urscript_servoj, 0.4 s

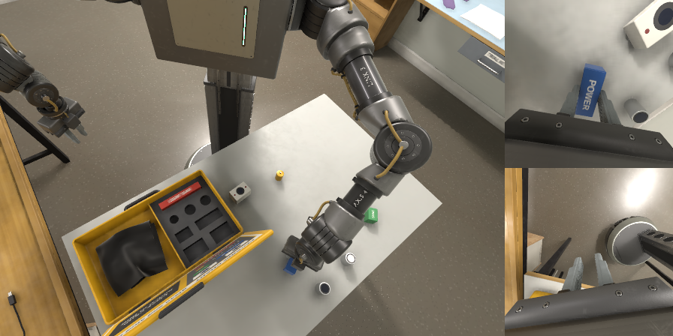R joints 95 71 -124 132 -67 -17 71, 320 -421 149, 0 0 -100, -97 25 0, 24. L joints 80 33 -116 72 -58 1 111, 566 339 53, 0 0 -100, 35 94 0, 34. Torso joints 846. Camera 720 153 875, -48 0 -88, -15 98 9
servoj([1.6650, 1.2451, -2.1571, 2.2988, -1.1617, -0.2994, 1.2387]) # right
rq_move(200) # right
servoj([1.4011, 0.5755, -2.0220, 1.2617, -1.0140, 0.0202, 1.9368]) # left
rq_move(177) # left
set_torso([0.846])

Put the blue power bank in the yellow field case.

servoj([1.6675, 1.2470, -2.1562, 2.2970, -1.1631, -0.2954, 1.2358]) # right
servoj([1.5186, 0.6558, -2.0104, 1.6043, -1.1046, -0.0591, 2.0616]) # left
rq_move(255) # left
set_torso([0.845])
